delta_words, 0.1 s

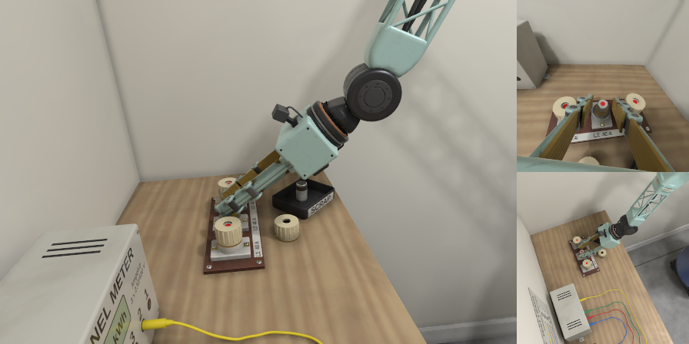R -75 344 595, -76 64 12, 15 0 99, 50. Camera 421, -3 43 90, 100 6 0

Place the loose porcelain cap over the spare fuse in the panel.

R up 12
